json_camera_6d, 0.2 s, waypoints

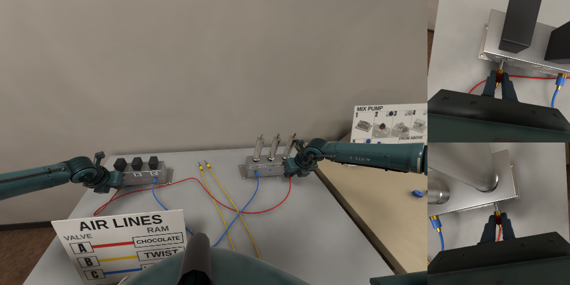R 340 145 646, -2 58 81, 100 -6 6, 14. L -398 183 599, -4 50 87, 100 -4 7, 14. Base. Camera 579, 0 -78 -63
{"right": {"position": [0.340, 0.145, 0.646], "rotation": [-0.084, -0.813, 0.576, 0.996, -0.059, 0.062], "gripper": 0.014}, "left": {"position": [-0.398, 0.183, 0.599], "rotation": [-0.074, -0.868, 0.492, 0.996, -0.044, 0.071], "gripper": 0.014}, "base": [0.000, 0.000, 0.000]}

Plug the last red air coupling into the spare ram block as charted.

{"right": {"position": [0.338, 0.136, 0.656], "rotation": [-0.088, -0.817, 0.570, 0.996, -0.060, 0.067], "gripper": 0.000}, "left": {"position": [-0.398, 0.175, 0.608], "rotation": [-0.069, -0.868, 0.491, 0.997, -0.043, 0.064], "gripper": 0.000}, "base": [0.000, 0.000, 0.000]}
